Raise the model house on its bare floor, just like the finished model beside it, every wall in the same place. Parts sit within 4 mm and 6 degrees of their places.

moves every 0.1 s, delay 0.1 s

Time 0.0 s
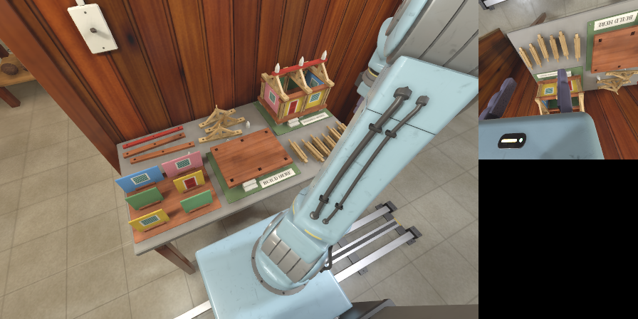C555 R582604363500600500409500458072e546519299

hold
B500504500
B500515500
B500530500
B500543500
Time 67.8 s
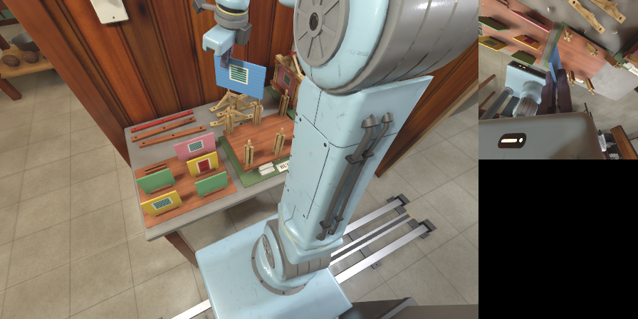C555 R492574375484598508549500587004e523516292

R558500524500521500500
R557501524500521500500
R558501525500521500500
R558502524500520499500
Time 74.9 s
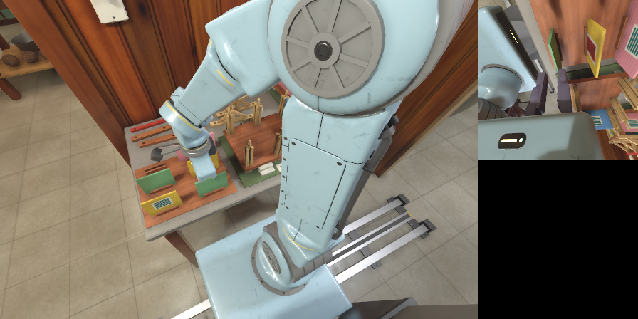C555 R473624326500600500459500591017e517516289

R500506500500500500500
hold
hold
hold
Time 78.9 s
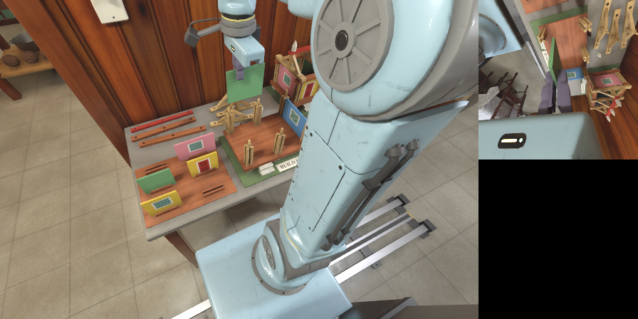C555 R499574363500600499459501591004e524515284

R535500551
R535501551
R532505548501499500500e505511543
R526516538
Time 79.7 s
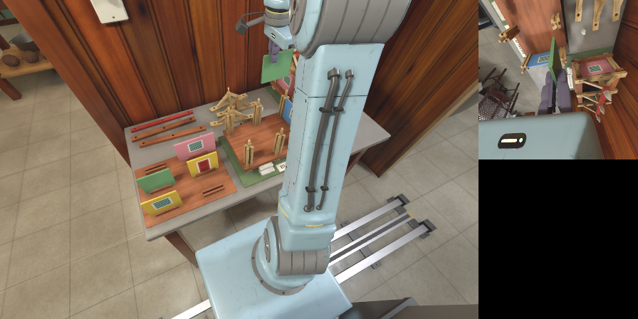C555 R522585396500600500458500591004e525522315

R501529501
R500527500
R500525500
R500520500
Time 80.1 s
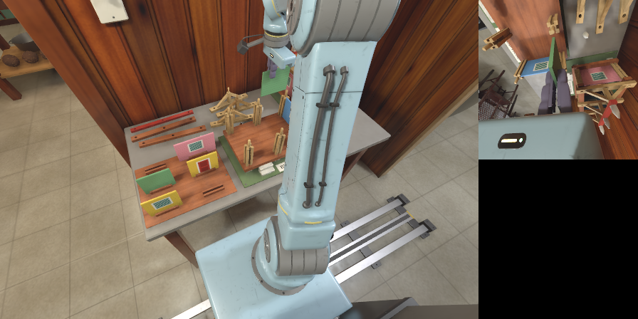C555 R522598397500600500459500591004e525524318

R500515500
R500508500
hold
hold
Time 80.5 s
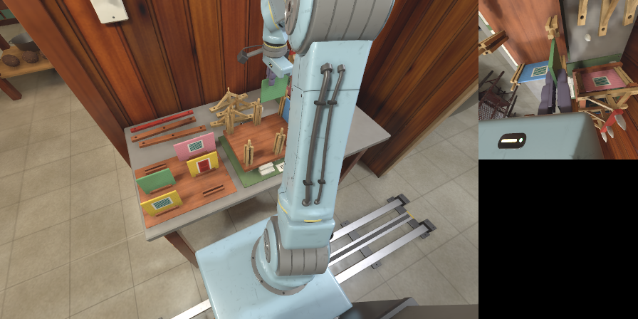C555 R522604397500600500459500591004e525524320

hold
R500500500
R499501500
R499502500
R500503500
R500503500
R500504500
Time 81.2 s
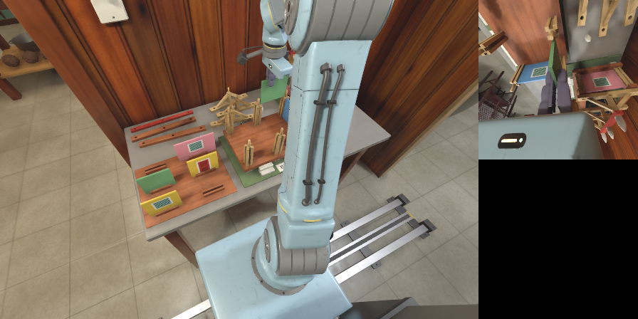C555 R522605397500600500458500591004e525525320

R500504500
R500504500
hold
R500501500
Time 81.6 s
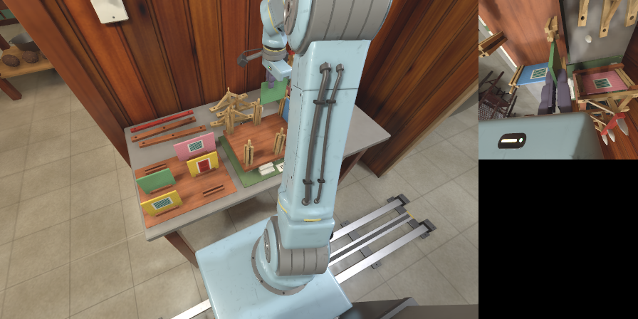C555 R522606397500600500458500591004e525525321

hold
hold
R500510500
R500522500
R500532500
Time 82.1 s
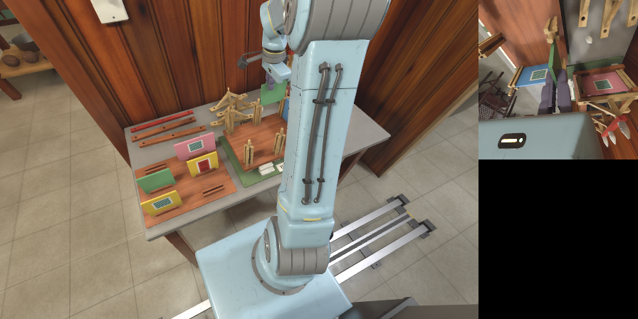C555 R522609397500600500458500591004e525525322

R500536499500500499500
R500533499
R500527500
R501517500
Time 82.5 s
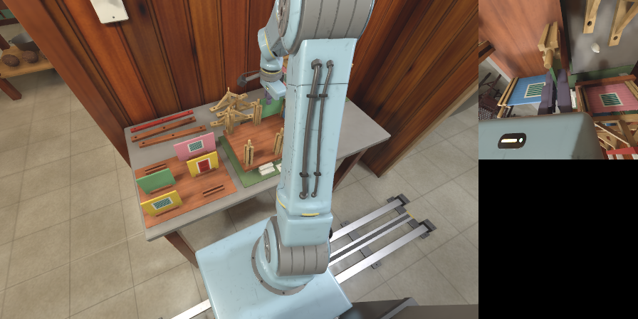C555 R522623397501600500458500591004e524528327

R500510500
R500504500
hold
hold
R500501500500500500510
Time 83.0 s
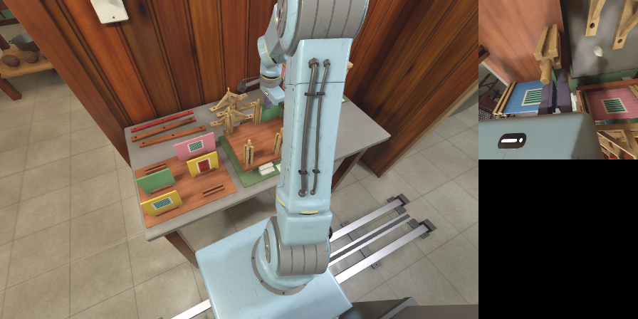C555 R522627397501600500459500591004e524530330

R500501500500500500507
hold
hold
R499499501
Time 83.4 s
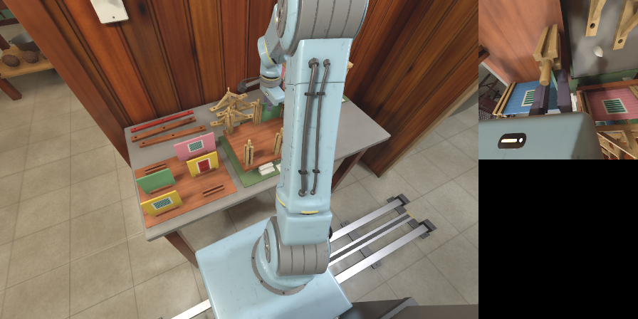C555 R522628397500600500459500591013e524530330

R499499503
R499493503
R500483501
R498470497
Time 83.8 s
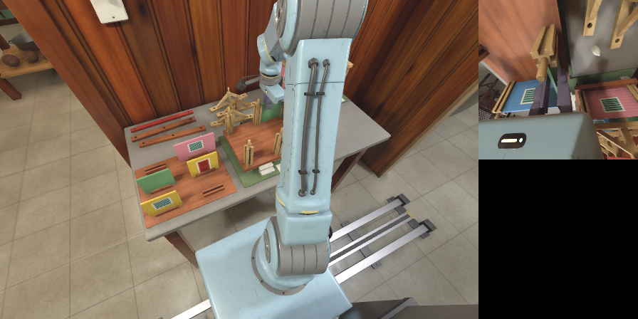C555 R522625398501600500459500591013e524530330

R494457494
R485456485
R473466472
R463482463499500500503
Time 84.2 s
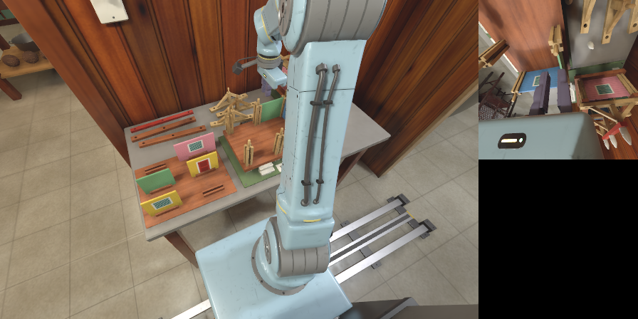C555 R517609393501600500459500591013e523525320

R458493457
R458499456
R457500455
R457500455
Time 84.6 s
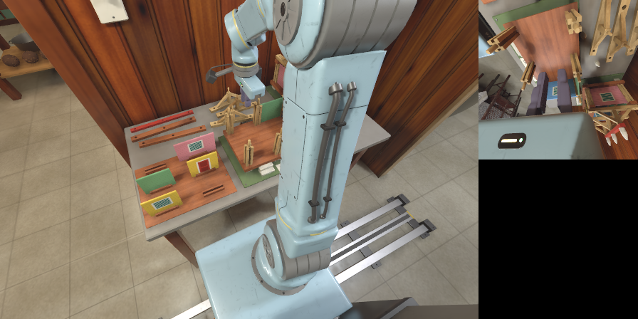C555 R500605375501600500459500591016e520519306

R457500455
R456500454
R457500456
R456500456
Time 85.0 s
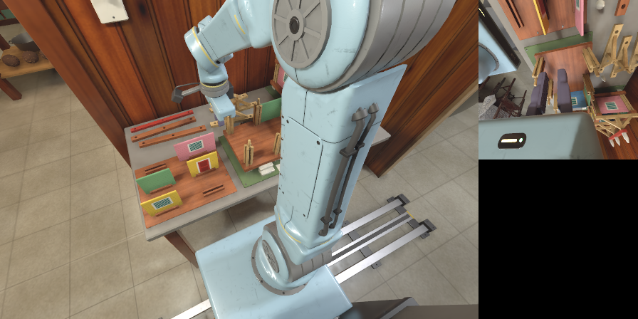C555 R481606355501600500459500591016e518517294

R457500455
R457501455
R457500455
R457500456
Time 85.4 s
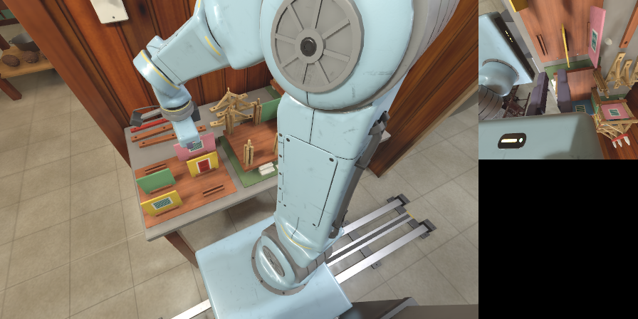C555 R462606336501600500459500591016e516516289

R457500456
R460508459
R465520464
R474532474
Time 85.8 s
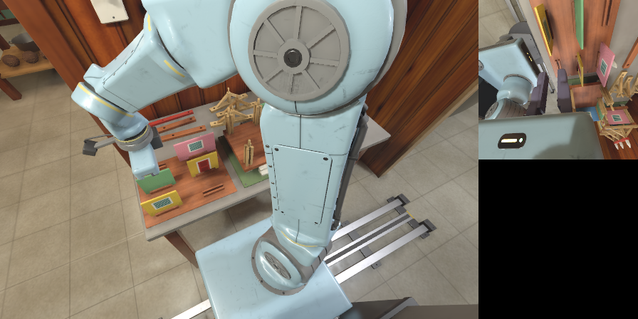C555 R444608317501600500459500591016e511517289

R484542483e473509520
R492542492
R497535498
R499522499
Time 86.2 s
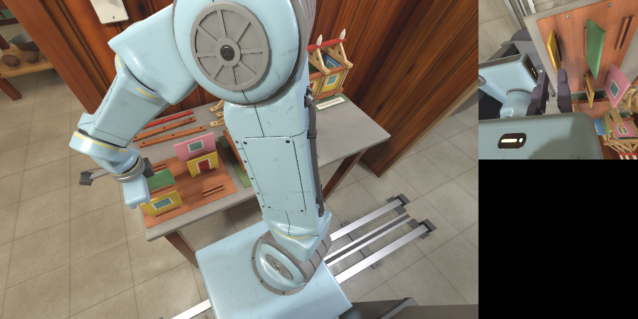C555 R438625311501600500459501591016e500521296

hold
R501501500500501500500
hold
hold
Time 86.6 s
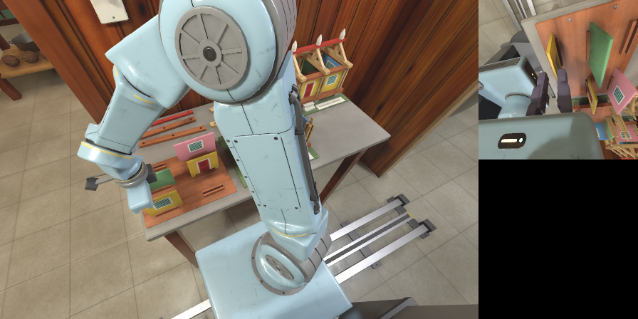C555 R438629310501600500459501591016e496522299

R501508500
R501517499500500501497
R501520499
R501517498
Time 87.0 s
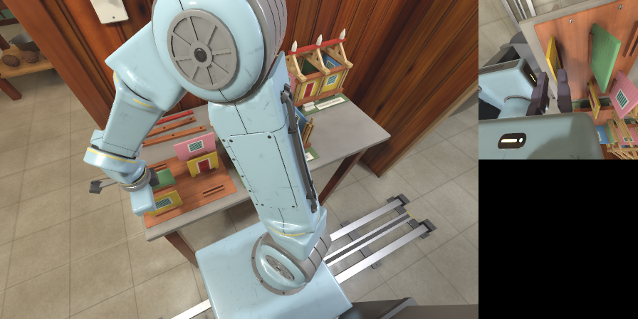C555 R438633310500600500459500591014e494523300

R501511498
R501504498
hold
R500499498
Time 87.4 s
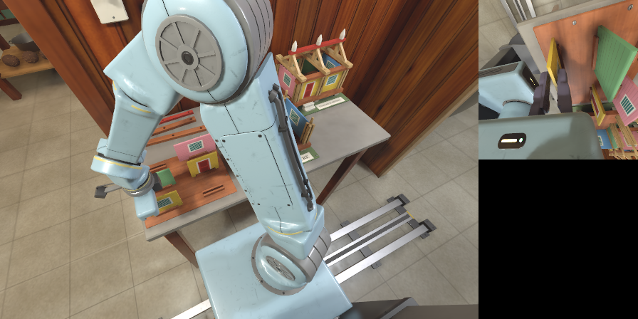C555 R439637309500600500459500591013e491524301

R500500499500500500487
hold
hold
hold
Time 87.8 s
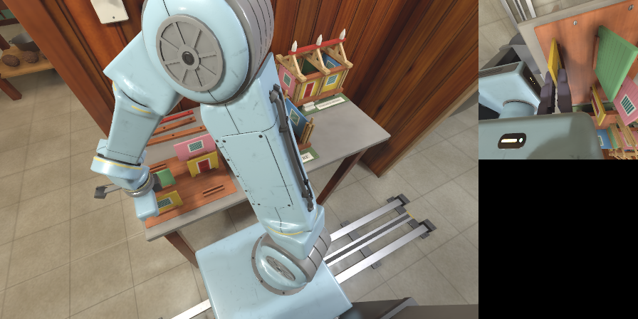C555 R439637309500600500459500591005e492524301

hold
hold
R500488500
R500474500
R502458500
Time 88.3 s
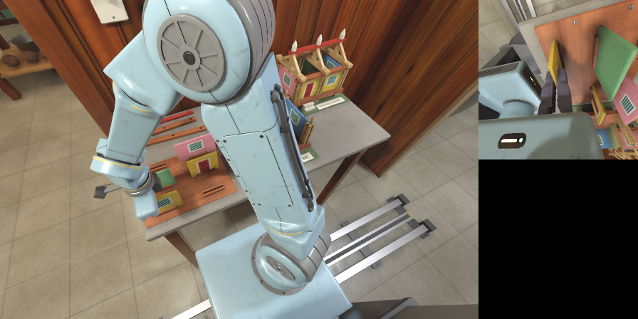C555 R439635309500600500459500591004e493523300

R503449502
R509443505
R516443509
R529454516
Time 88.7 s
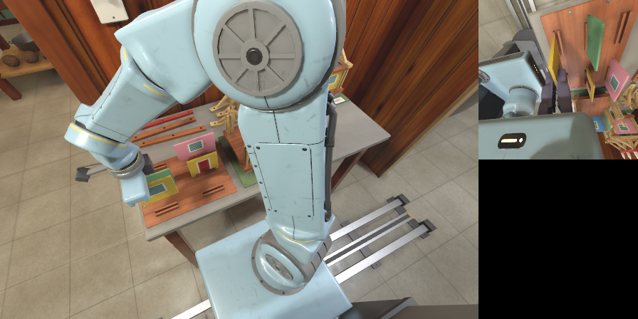C555 R441614310500600500459500591004e506518291

R542468523
R552482529
R556492531
R556496532
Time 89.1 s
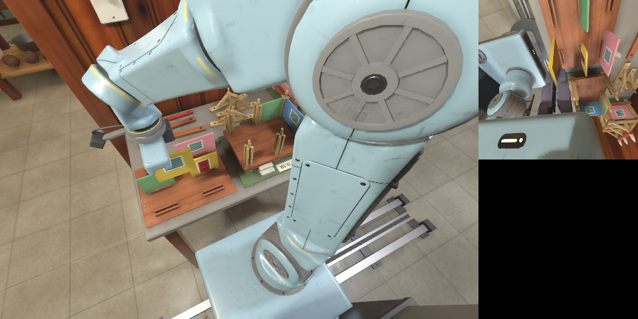C555 R457599319499600500459500591004e521515280

R559496532
R557496531
R558496532
R558496532
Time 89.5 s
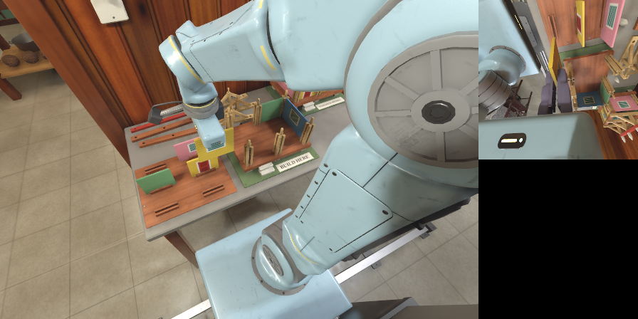C555 R482597333499600500459500591004e528515273

R559496532500499499500
R558496532
R558496532
R558496532
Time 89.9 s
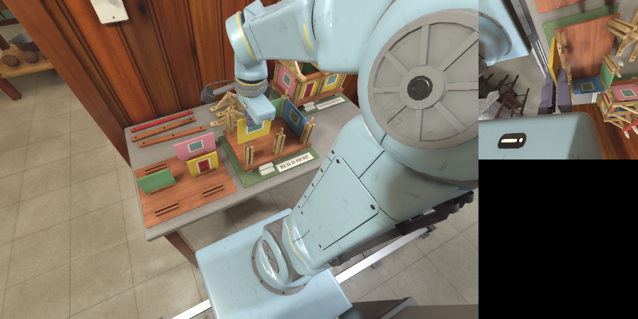C555 R506595346499600499458500591004e529515273

R558497532
R552500529
R544506524
R529515516
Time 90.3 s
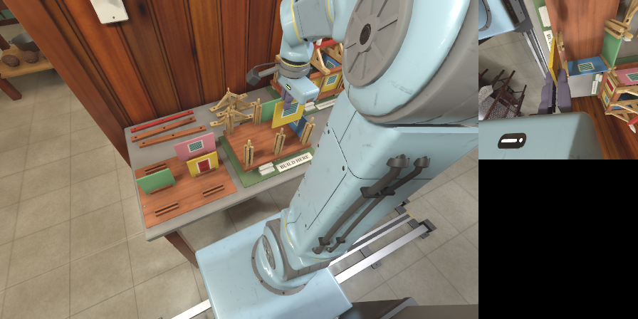C555 R530593359499600499458500591004e528515282

R513523507
R504523502
R501518501
R500509500
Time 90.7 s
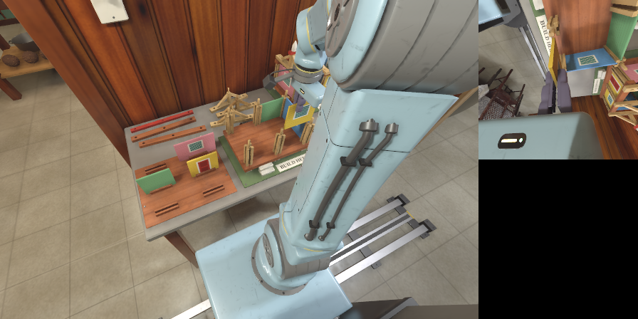C555 R538601363500600499458501591004e527516290

hold
hold
hold
R500502500
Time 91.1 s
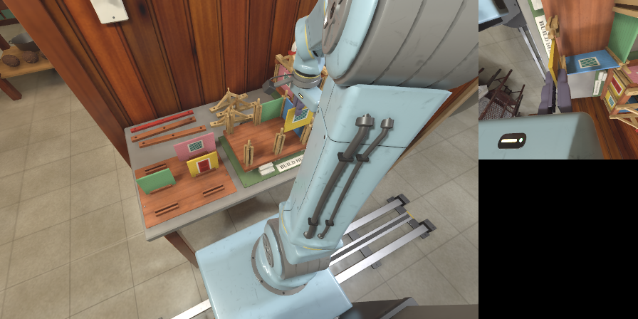C555 R538604363500600500458500591004e527516291

R500503500
R500503500
R500502499
R500503500
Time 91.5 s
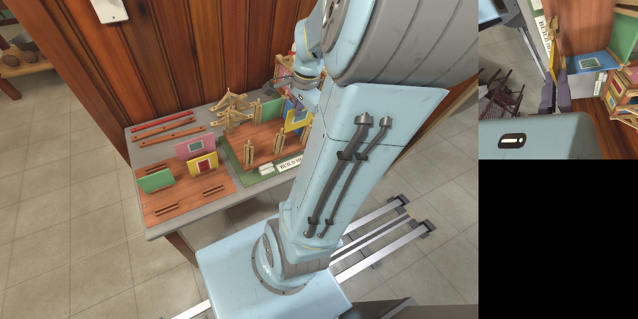C555 R538605363500600499458501591004e527516291

R500503500
R500504500
R500504500
hold
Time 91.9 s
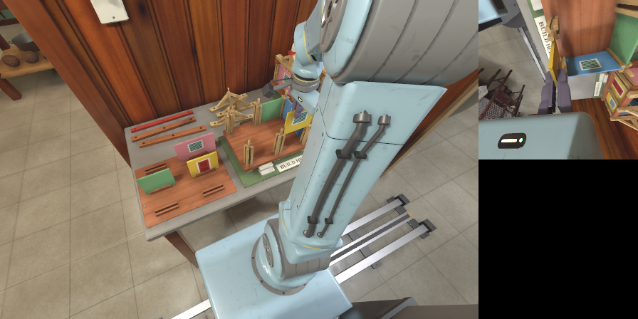C555 R538606363500600500458501591004e527516292

hold
hold
R500510500
R500522500
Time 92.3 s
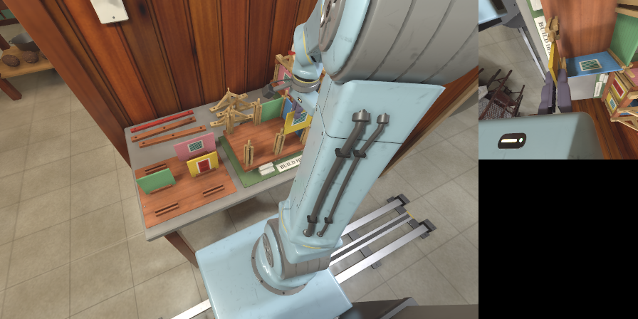C555 R538607363500600500458500591004e527516293

R500532500
R500535500
R500533500
R500526500
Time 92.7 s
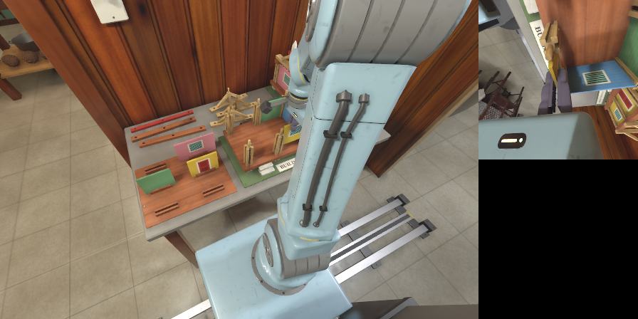C555 R538621363500600499458501591004e526518300

R500518499
R500510500
R500504500
hold
